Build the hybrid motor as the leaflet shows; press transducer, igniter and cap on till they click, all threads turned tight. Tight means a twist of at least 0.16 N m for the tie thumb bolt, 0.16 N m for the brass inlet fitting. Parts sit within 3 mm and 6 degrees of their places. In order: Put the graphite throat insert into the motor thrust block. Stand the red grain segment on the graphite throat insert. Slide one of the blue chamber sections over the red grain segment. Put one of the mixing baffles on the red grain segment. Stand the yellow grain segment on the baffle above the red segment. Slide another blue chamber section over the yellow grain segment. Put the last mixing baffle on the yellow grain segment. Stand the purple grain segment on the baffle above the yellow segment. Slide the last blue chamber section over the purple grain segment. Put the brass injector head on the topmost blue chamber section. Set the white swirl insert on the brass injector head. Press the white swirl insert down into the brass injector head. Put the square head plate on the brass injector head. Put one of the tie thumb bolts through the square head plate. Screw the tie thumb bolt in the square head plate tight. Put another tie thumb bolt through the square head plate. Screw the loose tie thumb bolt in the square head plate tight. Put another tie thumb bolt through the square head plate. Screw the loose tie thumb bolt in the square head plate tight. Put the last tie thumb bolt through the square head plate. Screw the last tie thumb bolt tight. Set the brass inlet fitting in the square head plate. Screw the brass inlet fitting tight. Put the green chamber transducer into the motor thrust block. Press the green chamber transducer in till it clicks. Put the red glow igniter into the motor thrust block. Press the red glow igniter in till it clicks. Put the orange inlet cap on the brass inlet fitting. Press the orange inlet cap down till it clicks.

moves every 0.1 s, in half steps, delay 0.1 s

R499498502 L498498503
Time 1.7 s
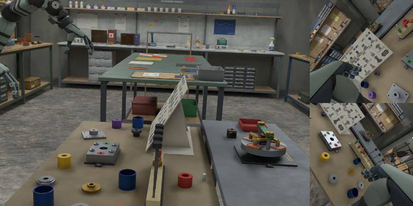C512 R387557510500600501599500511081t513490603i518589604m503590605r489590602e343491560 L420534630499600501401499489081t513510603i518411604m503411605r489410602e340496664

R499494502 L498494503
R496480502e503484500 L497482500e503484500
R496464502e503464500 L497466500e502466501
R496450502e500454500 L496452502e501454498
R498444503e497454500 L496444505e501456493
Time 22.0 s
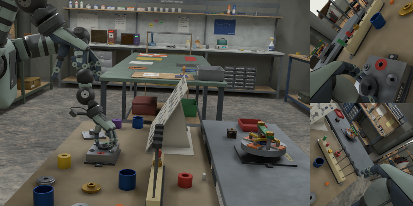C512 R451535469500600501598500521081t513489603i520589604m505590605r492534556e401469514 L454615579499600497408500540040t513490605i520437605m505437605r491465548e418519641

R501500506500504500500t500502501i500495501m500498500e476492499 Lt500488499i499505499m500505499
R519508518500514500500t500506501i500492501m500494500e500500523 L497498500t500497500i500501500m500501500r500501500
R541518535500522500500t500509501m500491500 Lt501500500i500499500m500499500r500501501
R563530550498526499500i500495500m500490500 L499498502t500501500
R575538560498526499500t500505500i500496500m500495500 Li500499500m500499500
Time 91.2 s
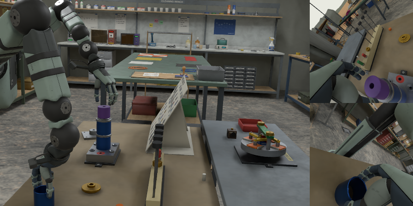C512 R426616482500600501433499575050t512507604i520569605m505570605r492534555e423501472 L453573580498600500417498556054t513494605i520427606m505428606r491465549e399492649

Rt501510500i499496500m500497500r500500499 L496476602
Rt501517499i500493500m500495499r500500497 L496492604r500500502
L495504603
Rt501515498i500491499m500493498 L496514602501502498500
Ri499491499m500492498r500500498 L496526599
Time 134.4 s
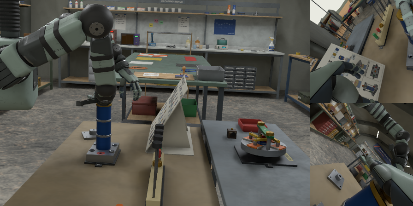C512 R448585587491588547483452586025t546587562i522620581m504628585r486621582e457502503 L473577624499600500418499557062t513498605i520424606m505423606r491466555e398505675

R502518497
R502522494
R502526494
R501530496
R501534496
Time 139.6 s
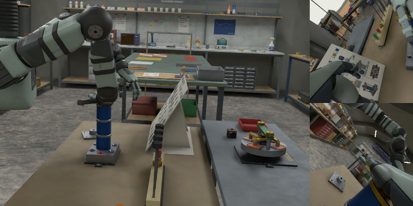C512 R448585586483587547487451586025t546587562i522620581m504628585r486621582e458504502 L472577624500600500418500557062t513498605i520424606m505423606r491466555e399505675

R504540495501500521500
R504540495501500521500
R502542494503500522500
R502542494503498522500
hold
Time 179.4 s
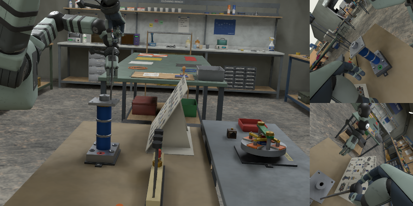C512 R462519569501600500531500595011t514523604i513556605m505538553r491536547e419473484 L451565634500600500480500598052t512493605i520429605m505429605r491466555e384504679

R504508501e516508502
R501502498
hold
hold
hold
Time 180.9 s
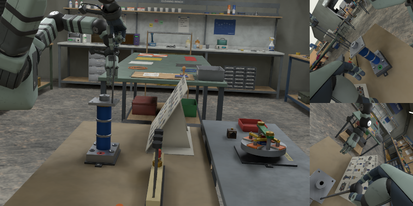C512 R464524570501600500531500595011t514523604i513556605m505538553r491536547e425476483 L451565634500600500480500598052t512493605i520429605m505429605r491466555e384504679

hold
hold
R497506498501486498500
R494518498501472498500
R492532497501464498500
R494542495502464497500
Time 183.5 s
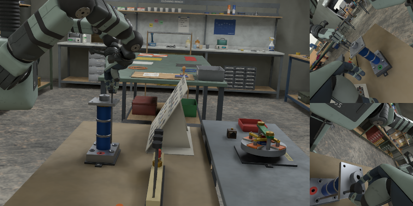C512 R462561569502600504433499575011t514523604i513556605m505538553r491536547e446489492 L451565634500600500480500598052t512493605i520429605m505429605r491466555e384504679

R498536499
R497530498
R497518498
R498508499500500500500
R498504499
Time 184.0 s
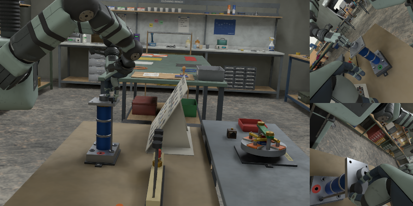C512 R463568570502600503433499575011t513523604i513556605m505538553r491536547e448491494 L452565634500600500480500598052t512493605i520429605m505429605r491466555e384504679

R498502499
R498502499
hold
R498502499499500502500
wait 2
R498502499500542500500
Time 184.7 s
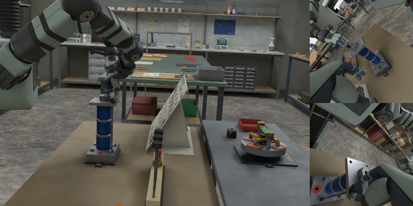C512 R463568570502600502433499575011t514523604i513555605m505538553r491536547e449492495 L451565634500600500480500598052t512493605i520429605m505429605r491466555e384504679

R498502499500584500500
R500502497501602498500
R500502497500602500500e479494463
R498502499500604500500
R500502497500604500500
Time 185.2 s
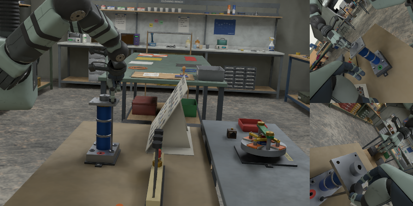C512 R463569570502600501493499600011t513523604i513555605m505538553r491536547e445491485 L451565634500600500480500598052t512493605i520429605m505429605r491466555e384504679

R500502497500604500500
R500502497500604500500
R500502497500604497500
R500502497500604497500e450448637
R500502497498606499500
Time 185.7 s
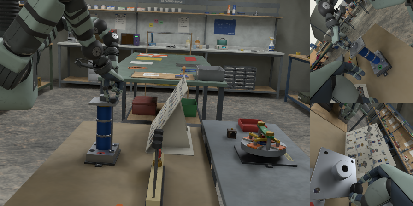C512 R463569570501600499569500572011t513523604i513555605m505538553r491536547e435477500 L451565634500600500480500598052t512493605i520429605m505429605r491466555e384504679

R501502496500606500500
R499502494501606498500
R499502494500604497500
R499502494498604499500e498532590
R498502496500598500500
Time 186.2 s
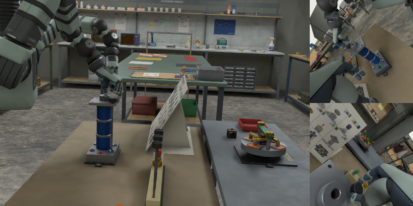C512 R463569570500600498597500477011t513523604i513555605m505538553r491536547e424473532 L451565634500600500480500598052t512493605i520429605m505429605r491466555e385504679

R498502496500564500500
hold
R497502495
hold
Rt501511497i501489497
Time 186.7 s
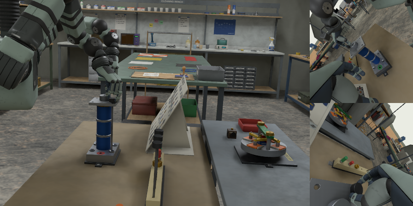C512 R463569570499600498577500436011t513523604i513555605m505538553r491536547e425478542 L451565634500600500480500598052t512493605i520429605m505429605r491466555e385504679

R497498498503498500500t500504499i500496499
R497494498504488498500t499500500i500501500
R498496496504454498500t500499500
R498496496503416500500t500499500
R498496496500398500500t500499500i501501500
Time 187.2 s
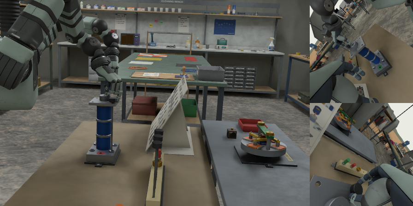C512 R463568570500600500581500442013t513522604i513557605m505538553r491536547e424476538 L452565634499600500480500598052t512493605i520429605m505429605r491466555e385504679

R498498496500394500500t499498500i500502500e534490396
R500500497500394500500
R500500497502394501500
R500498497500394500500t500499500m500499502r500499502
R498498499500396500500t500499500m500500505r500499504
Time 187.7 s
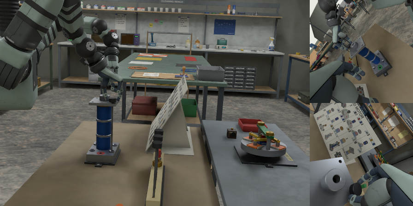C512 R463568570499600500592501539017t513519604i513559605m505538553r491536547e433475509 L452565634500600500480500598052t512493605i520429605m505429605r491466555e385504679

R498498499500396500500i500501500m500500505r500499504
R498500499500394500500m500500505r500499505
R500500497501392498500m500500505r500499504e535560449
R498498499501392498500m500499504r500499504
R498498499501392498500
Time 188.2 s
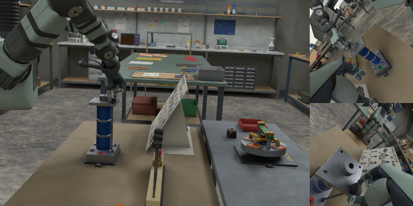C512 R463568570499600500521500598017t513519604i513560605m505537559r492534553e443490484 L451565634500600500480500598052t512493605i520429605m505429605r491466555e384504679

R498500499498392499500i499500500
R497500500498392499500m500500501
R497498500500394500500
R496498499500394500500
R497500498500392500500
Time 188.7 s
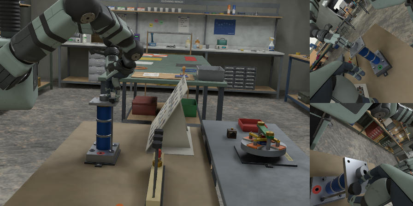C512 R463568570500600500430500572017t513519604i513560605m505536562r492533555e450492497 L452565634500600500480499598052t512493605i520429605m505429605r491466555e384504679

R497500498500392500500
R496498499500394500500
R494498498500394500500
R495498496500398500500
R498498496497432500500
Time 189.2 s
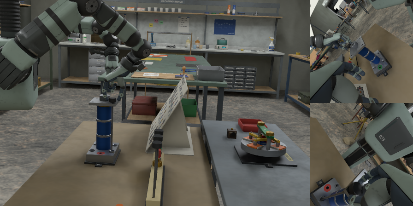C512 R463568570500600501402500482017t513519604i512560605m505536562r492533555e444487528 L451565634500600500480500598052t512493605i520429605m505429605r491466555e384504679

hold
R499500494500496500500
hold
Ri500499500
R497500498501504498500t500504500i500496500
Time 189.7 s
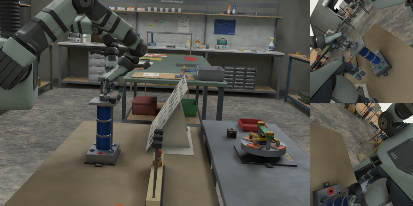C512 R463568570500600500412500453017t513519604i512560605m505536562r492533555e438486538 L452565634499600500480499598052t512493605i520429605m505429605r491466555e385504679

R497502498503508500500
R498500496503508500500i500496500
R501500496500508500500t499503500i500496500
R500500497500508500500t500505499i501494499
R497500498500512500500t501512497i502487496m500500498r500500498
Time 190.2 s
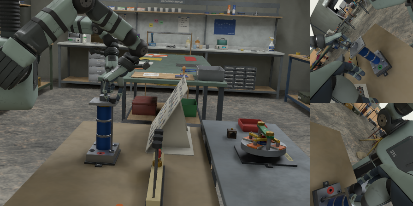C512 R463568570500600501409500458013t513522604i512557605m505536562r492533555e439486536 L451565634500600500480500598052t512493605i520429605m505429605r491466555e384504679

R497500498500542500500t502518494i503481493m500500497
R500500497500580500500r500500497
R501500496503600500500t502519494m500500497
R500498497503606500500i503482494m500500497r500500498
R500498497500606500500r500500498e518514387
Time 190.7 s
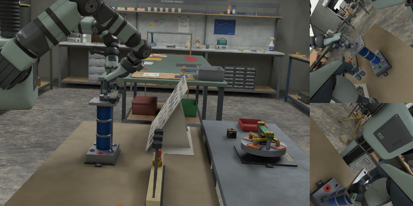C512 R463568570500600501400500498010t512524604i513556605m505536560r492533553e447488519 L451565634500600500480500598052t512493605i520429605m505429605r491466555e384504679

R500498497500606500500t504517495m500500497r500500498
R498498499500606500500
R500500497502606501500i502480493m500500497r500500498
R500500497502606501500
R500498497500606500500
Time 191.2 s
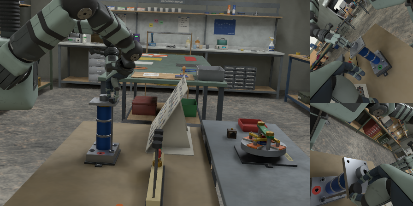C512 R463568570500600500441500581010t513524604i514556605m505536555r492533550e447490492 L451565634500600500480500598052t512493605i520429605m505429605r491466555e384504679

R500500497500604500500m500501499r500501499
R500500497500606500500
R500500497500606500500
R500500497500606500500
R498500496500604500500i503481494r500501499e473454589
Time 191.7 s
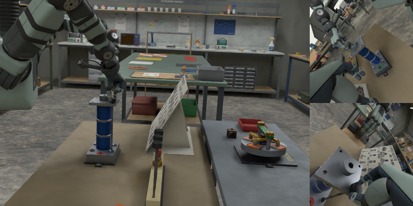C512 R463568570499600501542500591010t514524604i513556605m505537553r492534548e439484488 L451565634500600500480500598052t512493605i520429605m505429605r491466555e384504679

R498500496500602500500e487472600
R500500497500602500500e478476621
R500500497500604500500
R498500496501608498500t500518494r500501499
R498500496501608498500
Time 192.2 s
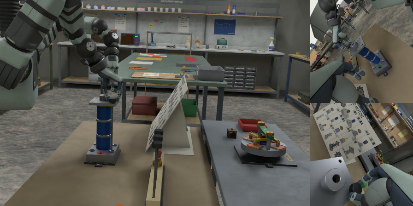C512 R463568570499600501598501520011t514523604i513555605m505537553r492535547e431474516 L452565634499600500480499598052t512493605i520429605m505429605r491466555e385504679

R500500497500606500500e482522600
R498500496500604500500
R498500496501572498500
R498500496500530500500
hold
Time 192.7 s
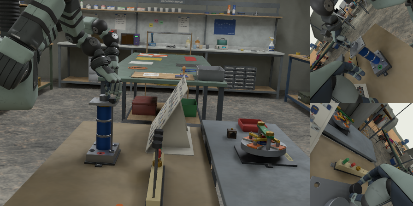C512 R463568570500600501578500437011t512523604i513555605m505537553r492536547e426478540 L452565634499600500480500598052t512493605i520429605m505429605r491466555e385504679

hold
R498500496500496500500t502516495i502485495
R497500498500488500500t501507498i501494498
R498500496500452500500t499500500i500501500
R498500496500414500500t499499500
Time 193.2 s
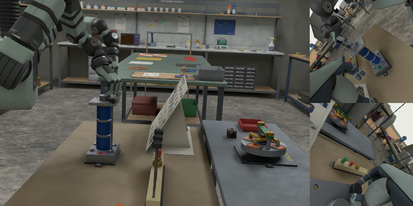C512 R463568570500600500578500438011t513523604i512555605m505537553r492536547e425478540 L451565634500600500480500598052t512493605i520429605m505429605r491466555e384504679

R498498496502396501500t499499500
R498500496502394501500t499499500i500501500e535490395
R498500499501394498500t500498500i501501500
R500500500501394498500t500497500i501503500
R498498499500394500500
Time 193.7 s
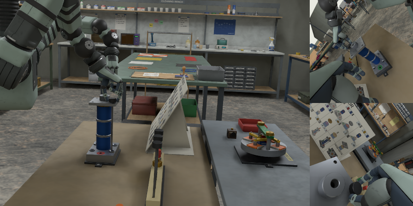C512 R463568569499600501599501511014t512521604i512558605m505537553r492536547e431474516 L451564634500600500480500598052t512493605i520429605m505429605r491466555e385504679

R500498497500396500500i500502500m500500501r500499501
R500498497501396498500m500499505r500499504e546574384
R500498497501394498500m500499506
R500498497500392497500m500499506r500499505
R498498499500392497500m500500505r500499505
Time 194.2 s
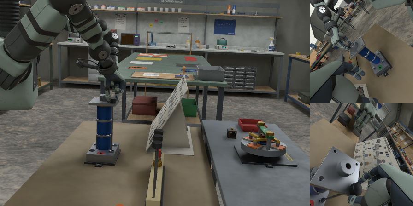C512 R463568570499600501549499587018t512518604i513561605m505537556r492535549e443489485 L451565634500600500480500598052t512493605i520429605m505429605r491466555e384504679

R497498500500392500500
R497500500500392500500r500499503
R498500499501392498500
R498500499500392497500
R496500499498392499500
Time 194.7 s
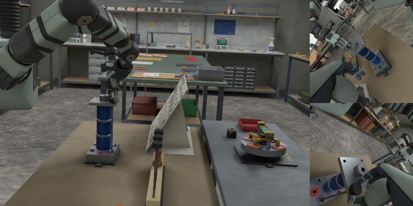C512 R463568570500600501455499589018t512518604i513561605m505536562r492534555e449493491 L452565634500600500480499598052t512493605i520429605m505429605r491466555e384504679

R494498498498392499500
R496498499500394500500
R497498498500394500500
R497500498500392500500
R497498498498398499500
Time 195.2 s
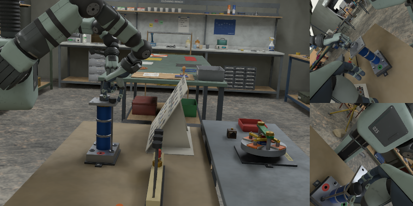C512 R463568570500600501400500502018t512518604i513561605m505536562r492533555e447488521 L451565634500600500480499598052t512493605i520429605m505429605r491466555e384504679

R495498496498434499500
R497500495500474500500
hold
hold
hold
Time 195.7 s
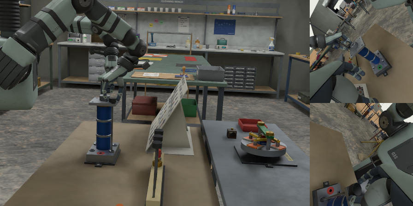C512 R463568570500600501411500454018t512518604i513561605m505536562r492533555e438486538 L451565634500600500480500598052t512493605i520429605m505429605r491466555e384504679

R497498500
R496498502
hold
hold
hold
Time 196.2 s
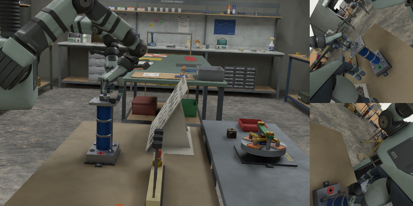C512 R463568570500600501411500454018t512518604i513561605m505536562r492533555e438486538 L451565634500600500480500598052t512493605i520429605m505429605r491466555e384504679

R500498497500502500500t500503500i499497500
R500498497500506500500t500505500i499495500
R498498496500508500500i500495500
R498498496500508500500t500504500i500495500
R497498498500508500500i501496499
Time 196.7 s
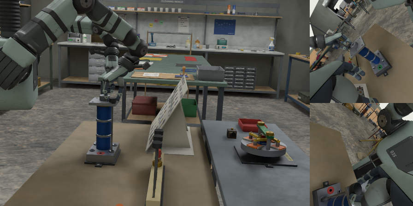C512 R463568570500600501410500457013t512522604i512558606m505536562r492533555e439486537 L451565634500600500480500598052t512493605i520429605m505429605r491466555e384504679

R498500499500514500500t502510497i502489497m500500498r500501498
R498500499500546500500t502518495i503482494m500500497r500500497
R500500497500582500500t503519493i503481493
R499500494500602500500t502519494i503481493m500500497r500500498e544512390
R498498496501606498500m500500497r500500498
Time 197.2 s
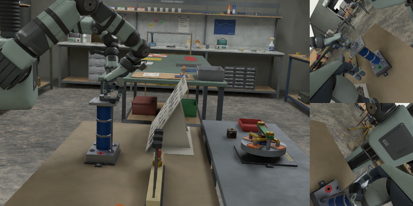C512 R463568570500600500400500490010t513523604i513556605m506536559r492534553e445487526 L451565635500600500480500598052t512493605i520429605m505429605r491466555e384504679

R498498496503606500500i502480493r500500498
R500498497502604501500t504518494m500500497r500500498
R500498497500606500500
R500498497500606500500t505519494m500500498r500501498
R500498497500606500500
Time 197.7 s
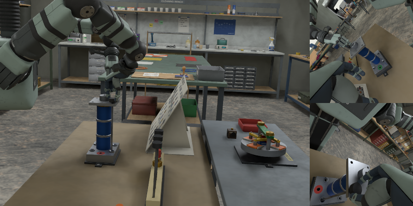C512 R463568570500600500435500576010t512524604i513556605m506537555r492534550e448489497 L451565634500600500480500598052t512493605i520429605m505429605r491466555e384504679

R498500499500606500500m500501498r500501498
R497500498500604500500e472486470
R497498498501604498500
R497500498500606500500e472462532
R497500498500606500500r500501499
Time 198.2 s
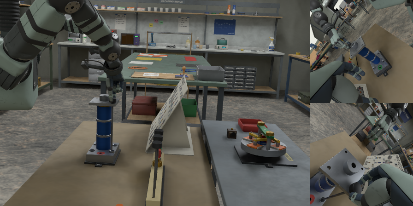C512 R463568570499600501526499597011t513524604i513556605m506537553r492535548e440486486 L452565634499600500480500598052t512493605i520429605m505429605r491466555e384504679

R498500499500602500500e474456591
R498500499500600500500e477464609
R498500499500604500500
R498500499500606500500e452476638
R498500499500606500500
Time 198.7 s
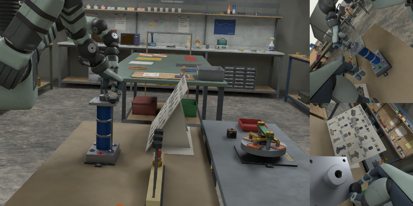C512 R463568569499600501593501536011t514523604i513555605m506537553r492536547e432474511 L451565634500600500480499598052t512493605i520429605m505429605r491466555e385504679

R498500499501606498500
R498500499501608498500
R498500499500602500500
R498500499502568501500
hold
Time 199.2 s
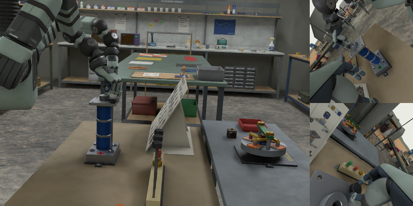C512 R463568570500600500584500445011t514523604i513555605m506537553r492536547e424476539 L451565634500600500480500598052t512493605i520429605m505429605r491466555e385504679

hold
R498500496500498500500t502515495i502485495
R500500497500488500500t500506499i500494499
R500500497500452500500t499500500i500501500e507488465
R500500497500416500500t499500500
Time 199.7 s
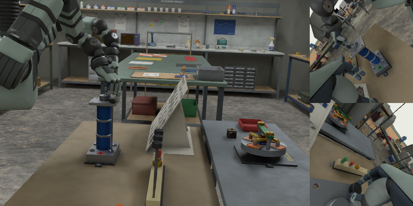C512 R463568570500600501578500438011t514523604i513556605m506537553r492536547e423477540 L451565634500600500480500598052t512493605i520429605m505429605r491466555e385504679

R498500496502398501500t500499500i501501500
R498498496500394500500
R498498496500392500500t499498500i500502500
R498498499500392500500t499497500i500503500e561524365
R498500499500396500500
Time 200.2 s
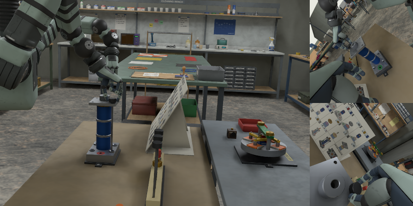C512 R463568569499600501598500521015t514521605i513558606m506537553r492536547e429473517 L451565634500600500480500598052t512493605i520429605m505429605r491466555e385504679

R500500497500398500500m500500501r500500501
R500498497500396500500m500499505r500499504
R498498499501394498500m500500505r500498505
R498498499501392498500m500500505r500498506
R498498499501390498500m500500505
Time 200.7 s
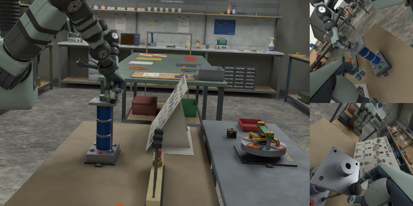C512 R463568570499600501549500587018t513518605i513561605m506537556r492535549e442487486 L452565634500600500480500598052t512493605i520429605m505429605r491466555e384504679

R500498500501390498500r500500503
R498500499498392499500r500500502
R498500499498392499500m500500501
R496500499500394500500
R496500499500394500500
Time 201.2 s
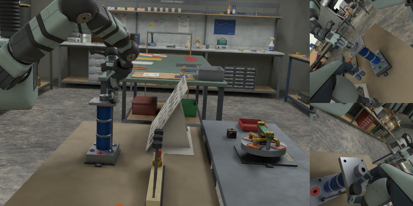C512 R463568569500600500454500589018t513518605i513561605m506537562r492534555e449492492 L452565634500600500480499598052t512493605i520429605m505429605r491466555e384504679

R497500498500394500500
R497498498500394500500m500500501
R497498498500392500500
R494498498500392500500
R497498498500398500500
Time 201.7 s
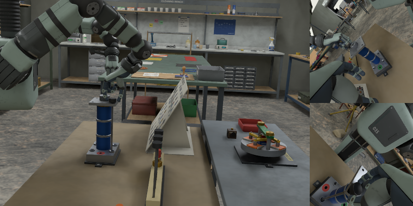C512 R463568570500600501400500502018t513518605i513561605m506537562r492534555e447488522 L452565634500600500480499598052t512493605i520429605m505429605r491466555e384504679

R498498496498434499500
R498500496498474499500
hold
hold
hold
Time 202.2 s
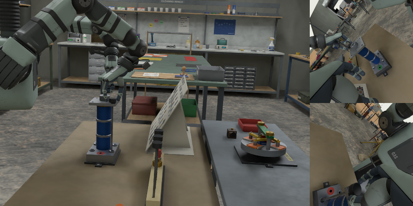C512 R463568570500600500412500453018t513518605i513561605m506537563r492534555e438486538 L451565634500600500480500598052t512493605i520429605m505429605r491466555e384504679

hold
R496498499502504501500t500504500i500497500
R496498499503506500500t500505500i500495500
R498500499501508498500t500505500i500495500
R500500497500508500500t500502500
